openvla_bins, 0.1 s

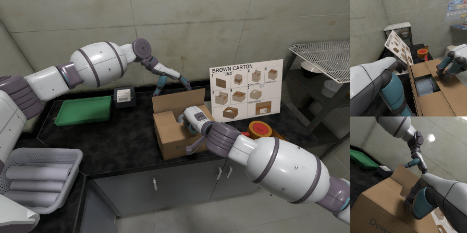R 57 39 731, -11 33 94, -31 -91 28, 0, tips 18 55 148, 30 59 153, 6 62 153. L -10 -91 804, 11 90 42, -93 24 -28, 119, tips 19 27 144, 30 -143 146, 6 -143 147. Base. Head 20 46. Camera 702, 0 -70 -72

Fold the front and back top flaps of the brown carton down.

128 128 128 128 128 128 0 128 128 128 128 128 128 128 128 128 130 137 122 128 128 128 255 128 128 128 128 128 128 128 128 128 128 128 128 128 128
